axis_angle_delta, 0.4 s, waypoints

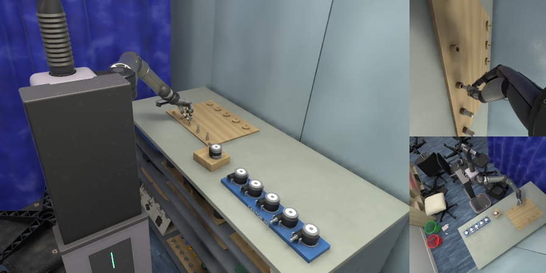R 368 -605 56, -55 -14 -82, 25 -97 0, 1, tips 13 30 105, 13 48 106, 6 38 54, -9 35 49. Base. Camera -814 129 763, 70 -50 -51, -56 -83 4

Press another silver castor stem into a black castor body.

position: -5.6 1.3 5.9; rotation: 0.18 -0.57 -0.80 17.3; gripper: 0.0; thumb: 0.1 0.9 -0.3; index: 0.1 -0.9 -0.3; middle: 0.0 0.0 0.0; ring: 0.0 0.0 -0.1
base: 0.0 0.0 0.0
